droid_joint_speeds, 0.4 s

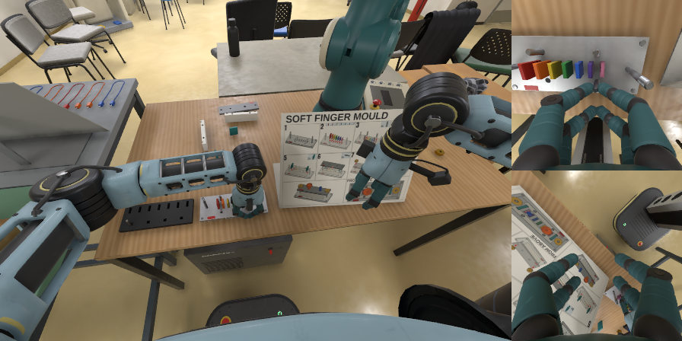R joints 77 85 -66 137 -83 98 97, 328 -284 210, 0 0 -100, -72 69 0, 48, tips 19 -32 131, 19 32 131, -19 32 131, -19 -32 131. L joints 71 12 -91 94 -110 89 -7, 396 -21 45, 0 5 -100, 1 -100 -5, 3, tips 19 8 131, 19 -11 131, -19 -6 130, -19 6 130. Torso joints 649. Base. Camera 127 -12 592, 60 -8 -79, -13 -99 0

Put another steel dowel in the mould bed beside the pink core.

[0.00, 0.00, 0.00, 0.00, 0.00, 0.00, 0.00, 0.57, 0.000, 0.000, 0.000, 0.000, 0.000, 0.000, 0.000, 0.000, 0.000, 0.000, 0.000, 0.000, -0.02, 0.00, -0.02, -0.02, -0.02, -0.02, -0.01, 0.99, 0.000, 0.000, 0.000, 0.000, 0.002, -0.003, 0.000, 0.000, 0.000, 0.000, 0.000, 0.000, 0.000, 0.000, 0.000, 0.000]
